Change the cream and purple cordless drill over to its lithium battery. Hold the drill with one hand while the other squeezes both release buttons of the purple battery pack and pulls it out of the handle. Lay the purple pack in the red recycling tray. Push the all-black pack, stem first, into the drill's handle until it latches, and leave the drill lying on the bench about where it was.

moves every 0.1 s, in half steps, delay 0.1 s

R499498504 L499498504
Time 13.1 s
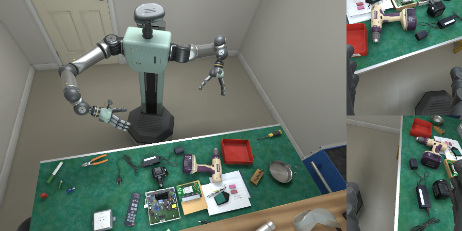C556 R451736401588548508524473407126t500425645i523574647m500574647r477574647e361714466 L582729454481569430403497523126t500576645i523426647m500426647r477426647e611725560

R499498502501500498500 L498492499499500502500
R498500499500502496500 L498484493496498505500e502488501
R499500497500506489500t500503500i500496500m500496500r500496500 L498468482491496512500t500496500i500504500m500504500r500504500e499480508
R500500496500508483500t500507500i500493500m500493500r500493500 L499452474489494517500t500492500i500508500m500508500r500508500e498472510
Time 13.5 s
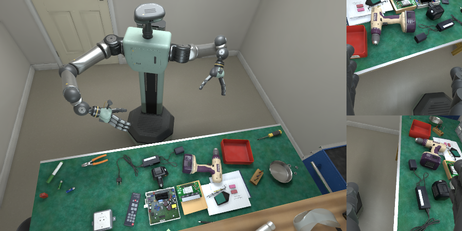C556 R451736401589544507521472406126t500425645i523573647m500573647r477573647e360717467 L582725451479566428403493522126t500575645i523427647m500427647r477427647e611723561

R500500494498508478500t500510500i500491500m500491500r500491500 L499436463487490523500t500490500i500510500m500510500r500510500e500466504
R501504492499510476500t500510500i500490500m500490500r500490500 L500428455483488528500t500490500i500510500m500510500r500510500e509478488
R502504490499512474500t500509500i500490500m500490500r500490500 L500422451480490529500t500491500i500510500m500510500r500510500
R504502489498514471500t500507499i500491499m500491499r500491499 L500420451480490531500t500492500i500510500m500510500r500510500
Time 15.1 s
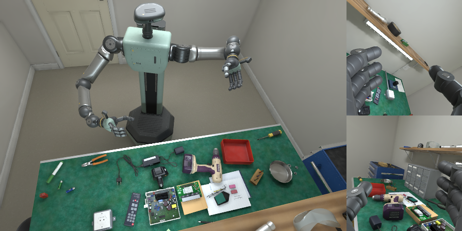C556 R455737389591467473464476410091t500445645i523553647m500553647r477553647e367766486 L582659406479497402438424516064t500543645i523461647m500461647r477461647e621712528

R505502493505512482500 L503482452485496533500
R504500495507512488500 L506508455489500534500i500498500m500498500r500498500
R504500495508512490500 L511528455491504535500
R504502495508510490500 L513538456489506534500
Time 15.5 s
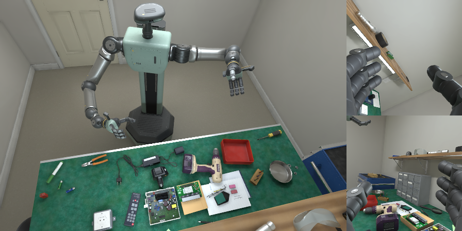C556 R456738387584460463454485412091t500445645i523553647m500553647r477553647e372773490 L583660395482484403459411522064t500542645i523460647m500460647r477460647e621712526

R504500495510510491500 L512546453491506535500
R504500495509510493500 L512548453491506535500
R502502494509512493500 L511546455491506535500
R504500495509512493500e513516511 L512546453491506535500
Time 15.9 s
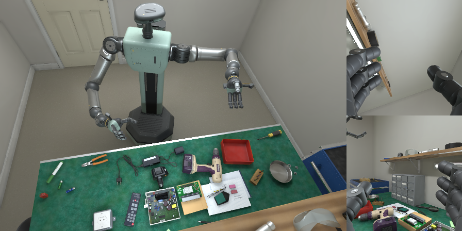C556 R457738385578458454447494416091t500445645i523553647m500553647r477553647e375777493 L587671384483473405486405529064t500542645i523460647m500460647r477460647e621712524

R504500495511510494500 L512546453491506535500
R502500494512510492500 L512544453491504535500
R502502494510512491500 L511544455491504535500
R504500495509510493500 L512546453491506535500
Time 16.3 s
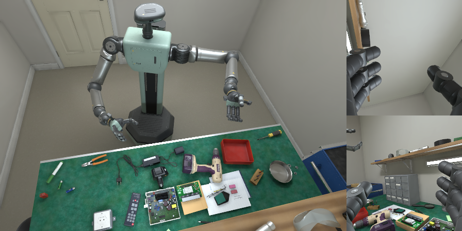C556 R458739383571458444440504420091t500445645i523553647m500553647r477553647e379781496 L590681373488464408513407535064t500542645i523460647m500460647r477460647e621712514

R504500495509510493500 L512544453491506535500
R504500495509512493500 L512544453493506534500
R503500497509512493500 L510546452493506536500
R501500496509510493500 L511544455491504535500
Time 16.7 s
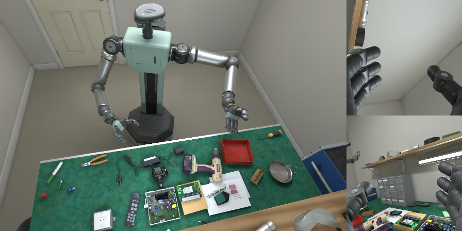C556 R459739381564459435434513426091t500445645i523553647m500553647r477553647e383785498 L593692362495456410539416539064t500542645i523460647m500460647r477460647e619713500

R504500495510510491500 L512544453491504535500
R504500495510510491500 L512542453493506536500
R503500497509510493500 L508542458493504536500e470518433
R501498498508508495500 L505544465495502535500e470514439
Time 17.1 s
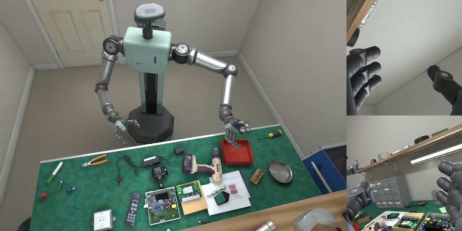C556 R460740379557461428430522433091t500445645i523553647m500553647r477553647e389788500 L596703351504451413561432541064t500542645i523460647m500460647r477460647e613717485

R500496500508506497500 L499540476500500534500e476516456
R499494502505506498500 L494540489503496536500
R500494504 L487540499506494534500
R500490506503502499500 L485540505509492533500
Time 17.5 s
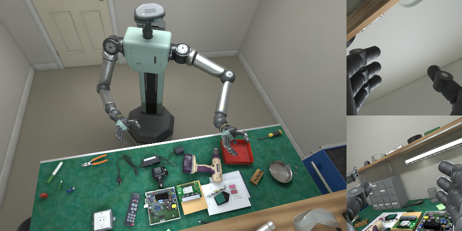C556 R460739379553463424427527437091t500445645i523553647m500553647r477553647e391788501 L596713347518456412576450541064t500542645i523460647m500460647r477460647e610721478

R498490506 L484540507510492534500
R498490506504500501500 L484538507510492536500
R498492506504500501500 L484540507510490536500
R498492506502502501500 L484538507510492534500
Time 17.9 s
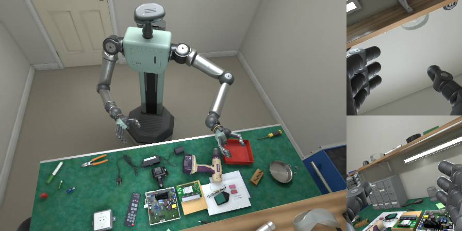C556 R460738380553465423427528438091t500445645i523553647m500553647r477553647e390788501 L593722349535470411584468544064t500542645i523460647m500460647r477460647e608723476

R498492506503502499500 L484540507510492534500
R500490506503502499500 L486538508510492534500
R498490506 L484538507510492534500
R498492506502500501500 L484538507510492534500
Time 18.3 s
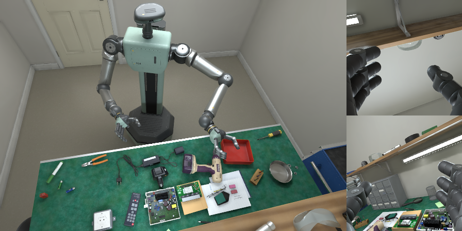C556 R460736380551466421426529439091t500445645i523553647m500553647r477553647e391788501 L591732350546488412587487547064t500542645i523460647m500460647r477460647e607725475

R498492506504500501500 L485538505510492534500
R498490506504502501500 L485538505510492536500
R498490506 L484538507510492536500
R498492506503502499500 L484538507510494534500
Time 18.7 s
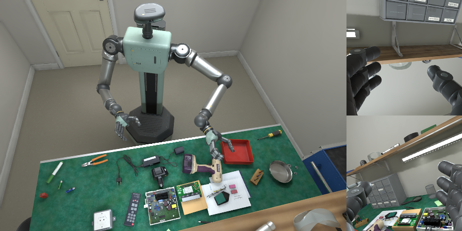C556 R460735381551469420425530440091t500445645i523553647m500553647r477553647e390788501 L588742351552507415585506553064t500542645i523460647m500460647r477460647e606728475

R498492506504502500500 L485538505510494534500
R498492506 L485538505510492534500
R498490506502500501500 L485538505510492534500
R496492505 L487538506510494534500
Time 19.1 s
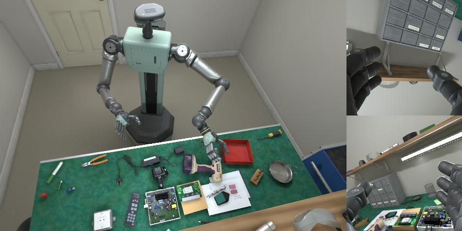C556 R460733382551471419425531442091t500445645i523553647m500553647r477553647e390788501 L585751352553527419578523559064t500542645i523460647m500460647r477460647e604738476

R498492506502502501500 L489538506510494536500
R498492506504502500500 L489536506510492536500
R498490506 L489536506510492534500
R498490506502500501500 L490536505510492534500
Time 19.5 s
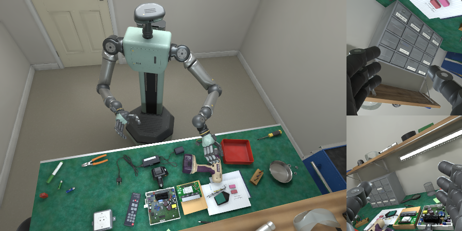C556 R460732382550473418424533443091t500445645i523553647m500553647r477553647e390788500 L583761353547547425566538565064t500542645i523460647m500460647r477460647e593756475

R498492506504502501500 L492536505510490534500
R497492507 L492534505509490533500
R499492508503500499500 L491536507509492533500
R500492506503500499500 L491538507510492534500
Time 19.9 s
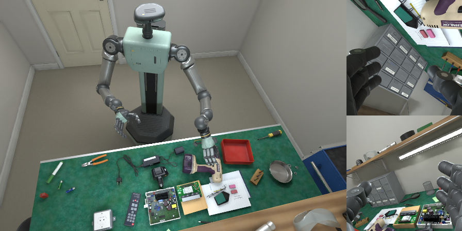C556 R460730383549475417424534445091t500445645i523553647m500553647r477553647e390788500 L581771354537564433550547572064t500542645i523460647m500460647r477460647e577770472

R498492506504502501500 L491540507510492534500
R498492506 L492540505509490533500
R498490506502502501500 L492538505509490533500
R498490506503502499500 L492538505510492534500
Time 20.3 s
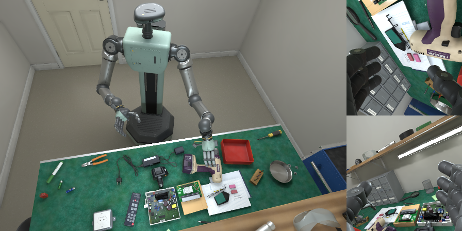C556 R460729384548477416423534446091t500445645i523553647m500553647r477553647e390788499 L578781355522577440532552579064t500542645i523460647m500460647r477460647e561775468

L492530505507494526500
R499496504
hold
hold
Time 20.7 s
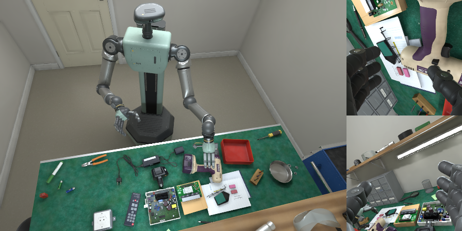C556 R460728384548477415423535447091t500445645i523553647m500553647r477553647e390788499 L577785356515581443524553581064t500542645i523460647m500460647r477460647e555776466

L501498503500500500500
L499498502
hold
R497498503
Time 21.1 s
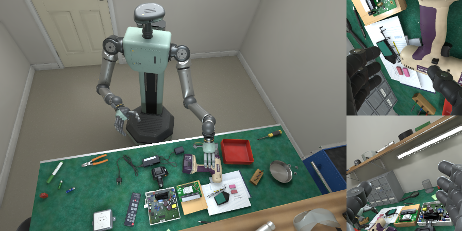C556 R460728384548477415423535447091t500445645i523553647m500553647r477553647e390788499 L577785356515581443524553582064t500542645i523460647m500460647r477460647e555775466

hold
R499498504
hold
hold
R499496504502500501500 L499510504503498510500
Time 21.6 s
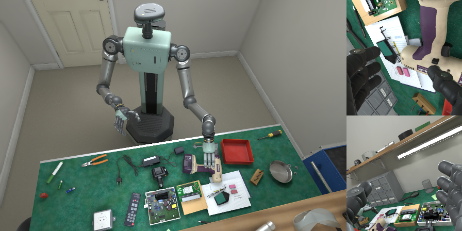C556 R460728384548477415423535447091t500445645i523553647m500553647r477553647e390788499 L577785356515581443524553582064t500542645i523460647m500460647r477460647e555775466

R499494504 L496522505505494519500
R499494504 L492522503505496519500
R499496504 L494514504504498512500
R499496504500500500500
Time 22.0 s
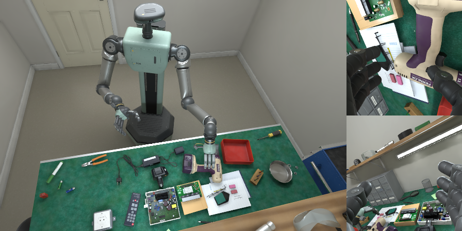C556 R460728384548478415423536447091t500445645i523553647m500553647r477553647e390787499 L576790356506584447515552584064t500542645i523460647m500460647r477460647e550775463

hold
hold
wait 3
L499496504
L499494504
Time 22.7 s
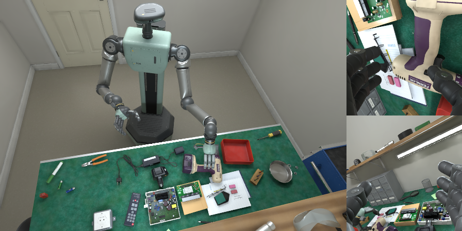C556 R460727384548479415423536448091t500445645i523553647m500553647r477553647e390787499 L576790356506585447515552584064t500542645i523460647m500460647r477460647e550775463

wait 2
L499498504
hold
L496498505498500499500
L492496505496502499500
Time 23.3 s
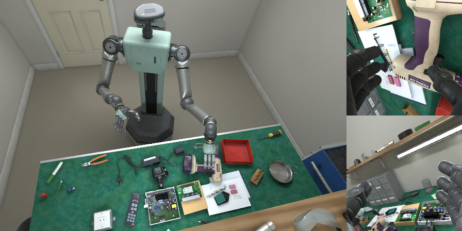C556 R460727384548479415423536448091t500445645i523553647m500553647r477553647e390787499 L576789357506584447515552584064t500542645i523460647m500460647r477460647e549775464

L486498508494506498500
L484500509492506499500
L486506509496506500500
L491512507506504502500
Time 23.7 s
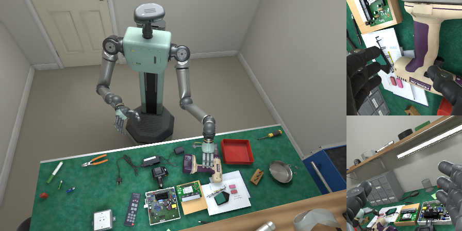C556 R460727384548479415423536448091t500445645i523553647m500553647r477553647e390787499 L573790358504582443518556581064t500542645i523460647m500460647r477460647e547778466

L499520504515502506500
L506528502524498511500
L509532499529496513500
L511530500530496512500
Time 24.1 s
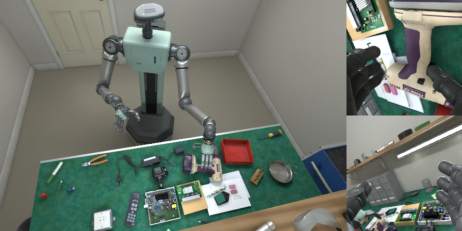C556 R460727384548479415423536448091t500445645i523553647m500553647r477553647e390787499 L573795358499589454515545588064t500542645i523460647m500460647r477460647e547772460

L511532500528498511500
L508534497522498509500
R499498504 L504536495515498506500
L500538494509498504500
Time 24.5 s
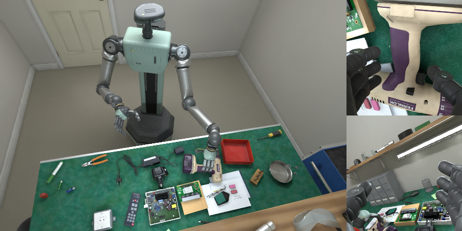C556 R460727384548479415423536448091t500445645i523553647m500553647r477553647e390787499 L575804358493596472511528595064t500542645i523460647m500460647r477460647e552765455

L498534495t500496500i500503500m500503500r500503500
L498526495t500495500i500505500m500505500r500505500
L496518499t500495500i500505500m500505500r500505500
L498510499t500495500i500505500m500505500r500505500
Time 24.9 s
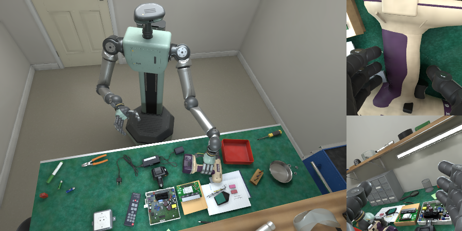C556 R460727384548479415423536448091t500445645i523553647m500553647r477553647e390787499 L575811356492597475510525596058t500539645i523463647m500463647r477463647e555764454

Lt500495500i500505500m500505500r500505500
L497498501t500495500i500505500m500505500r500505500
Lt500495500i500499500m500505500r500505500
Lt500495500i500499500m500505500r500505500
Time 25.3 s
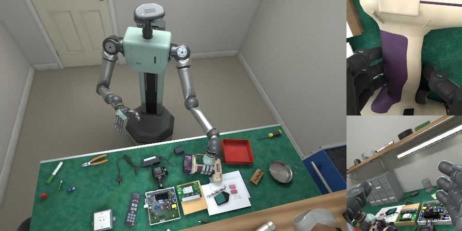C556 R460727384548479415423536448091t500445645i523553647m500553647r477553647e390787499 L575812356492597475510526596048t500534645i523466647m500468647r477468647e555763454

Lt500495500m500500499r500505500
Lt500499500r500505500
Lt500491498i500505499m500506499r500505499
Lt500471489i500516496m500518496r500515495
Lt500456476i500526493m500528492r500525491
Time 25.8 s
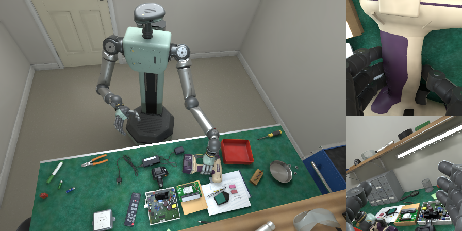C556 R460727384548479415423536448091t500445645i523553647m500553647r477553647e390787499 L575812356492597475510526596044t500530645i523466646m500469646r477472647e555764454

Lt500452470i500529491m500530490r500528489
Lm500531490r500529490
L499494504500500500500i500529492
Lt500453472
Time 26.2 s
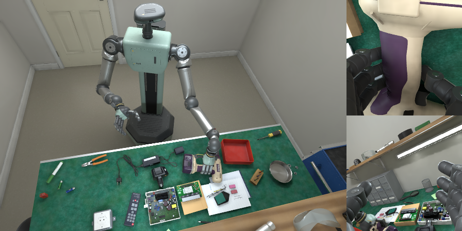C556 R460727384548479415423536448091t500445645i523553647m500553647r477553647e390787499 L575813356492596475510526596040t500528644i523467646m500470646r477473646e555764455

L499492504498500499500
L498488506494500498500
L496482509489500496500
L494474515481502495500
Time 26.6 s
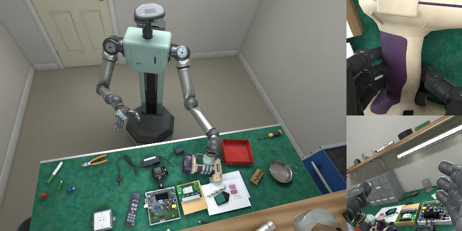C556 R460728384548479415423536448091t500445645i523553647m500553647r477553647e390787499 L575813356492596472510529595040t500528644i523467646m500469646r477473647e553767457

L492464521473502492500t500454472i500530491m500532489r500530488
L490456526466502489500
L491452529461500489500
L493450529461500489500
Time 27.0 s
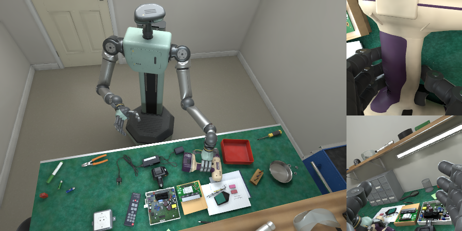C556 R460728384548479415423536448091t500445645i523553647m500553647r477553647e390787499 L573809359497588453513547587040t500528644i523468646m500470647r477473647e547780469

L492452531461500489500
L492446533461500489500
L488448536461500489500
L488454536461500489500t500452470i500527491m500529490r500527489
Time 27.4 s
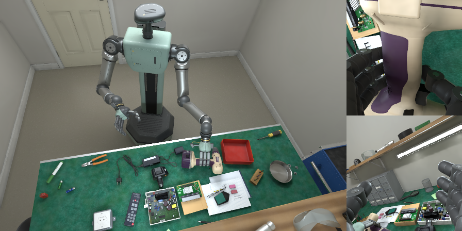C556 R460728384548479415423536448091t500445645i523553647m500553647r477553647e390787499 L573801365503571430516569571040t500530644i523469646m500472646r477475646e545790486

L486460537463500490500
L487462538463500490500
L486458535467502492500
L488450530471500491500
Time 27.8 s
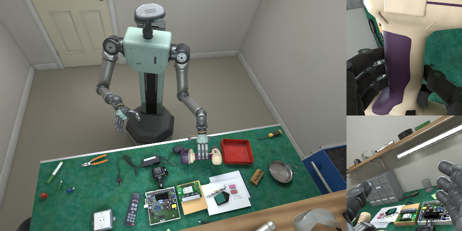C556 R460728384548479415423536448091t500445645i523553647m500553647r477553647e390787499 L571796372507549413521584549040t500531644i523470646m500473646r477476646e545796505

R493498506 L491436522477500493500
R488496508500502500500e490496498 L491424518485500494500
R473496513499504502500 L489420511491500495500
R453494521497506503500 L484430507495502496500
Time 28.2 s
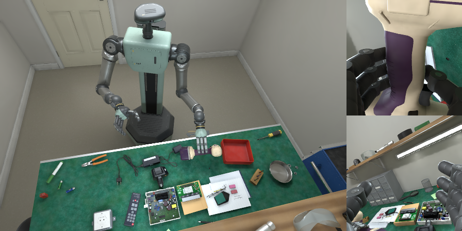C556 R459727385547479414422535448091t500445645i523553647m500553647r477553647e388787500 L570785375509536407525590537040t500533644i523472645m500474646r477478645e544797509

R432494527495508507500 L481444504496502494500
R412492533495510509500 L479460505497502492500
R400490537495512509500 L476470506497504490500
R396490541493514508500 L474474505495504490500
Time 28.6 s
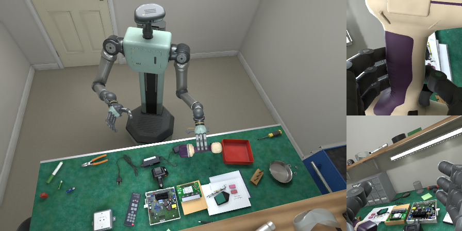C556 R443726390543479412417529453091t500445645i523553647m500553647r477553647e376785510 L566777375508532406528590533040t500533644i523472645m500474646r477478645e544797508

R396490541493514508500e435476563 L474474505495502490500
R397492540494512510500e434470565 L474476505495502490500
R395490539492512510500e442468568 L474476505495502490500
R395492539493514508500 L474476505495502490500
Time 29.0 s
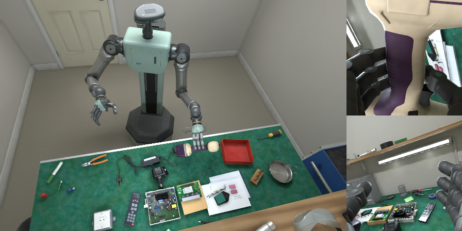C556 R420725398536477409411521460091t500445645i523553647m500553647r477553647e362779525 L562774374508528404535589529040t500533644i523472645m500474646r477478645e543798509

R397490540493514508500 L474476505495504490500
R397492540494514510500 L477476504495504490500
R397492540494514510500 L477476504495504490500
R395490539493514508500 L477474504495502490500
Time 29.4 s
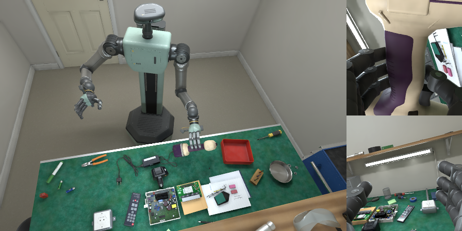C556 R398724405528476407406512468091t500445645i523553647m500553647r477553647e354771541 L557772374508524403541588525040t500533644i523472645m500474646r477478645e542798511

R397490540493514508500 L474476505495502490500
R397492540493514508500 L475476503495502490500
R397492540492514510500e500482551 L475476503495504490500
R397492540492514510500 L477474504495504490500
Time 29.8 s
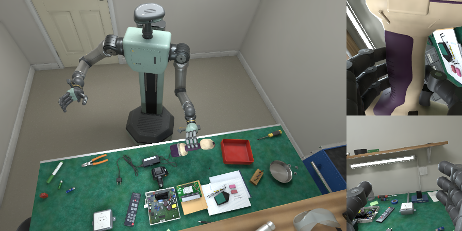C556 R375722413520472406403504478091t500445645i523553647m500553647r477553647e353767555 L552770374507520402547586521040t500533644i523472645m500474646r477478645e541798511

R398492538495514509500 L477476504495502490500
R398492538495514509500 L479476505495502490500
R399492538492512510500e505492526 L477476504495504490500
R399492538492514510500e502490522 L477476504495504490500
